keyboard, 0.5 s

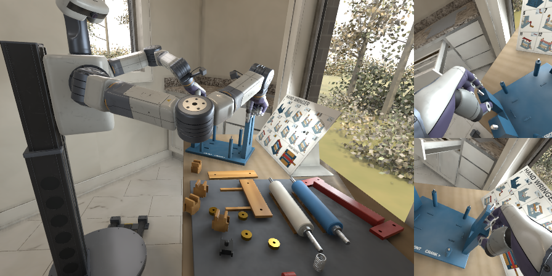R 182 237 879, -19 98 11, 47 0 88, 7, tips 13 40 121, 14 78 123, 6 45 63, -10 43 56, -22 42 51. L -16 238 1047, 18 98 -11, -48 -1 -88, 12, tips 17 -28 123, 15 -66 123, 6 -45 63, -11 -43 56, -22 -42 51. Base. Camera 1258, 2 35 94, 100 -4 0

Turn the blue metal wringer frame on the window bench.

R> a17 s13 e8 x7 thumb -3 -26 15 index -6 27 19 middle 0 0 -1 L> d11 w13 e8 x12
